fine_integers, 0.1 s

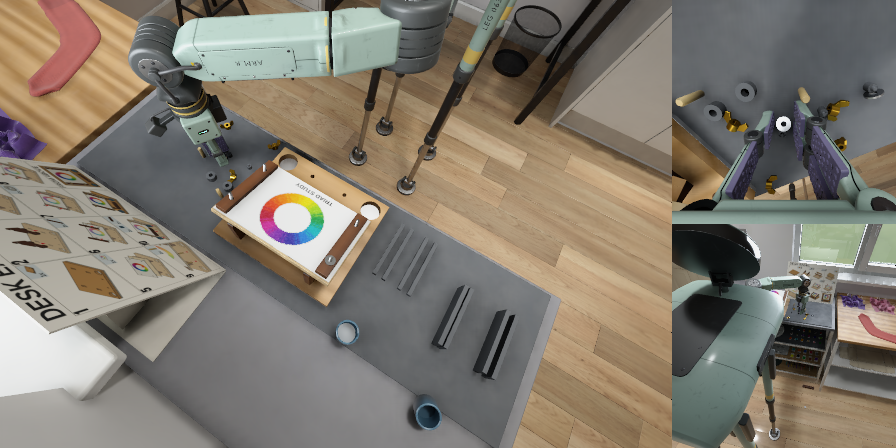R 796 -171 807, -3 2 -100, -48 -87 0, 23. Base. Camera 990 241 1375, -34 -18 -92, -57 82 5
79596,-17078,80690,-30329,7847,488,2292,0,0,0

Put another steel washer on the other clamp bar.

79573,-16980,80694,-30319,7843,482,1498,22,7,0
